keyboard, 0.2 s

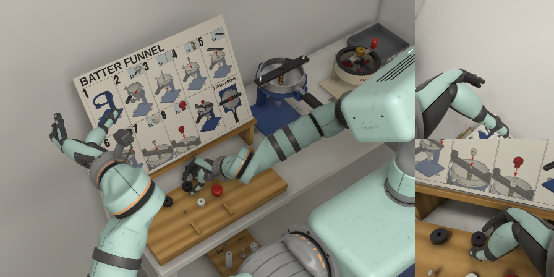R -65 1182 875, -53 82 -22, -38 0 92, 23, tips 13 14 105, 13 64 106, 5 36 62. L -214 679 645, 0 5 100, 99 -14 0, 81, tips 13 10 103, 18 -89 104, 3 -89 105. Base. Camera 1230, -1 75 66, 100 1 0

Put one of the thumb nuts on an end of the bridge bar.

R> a2 f3 s1
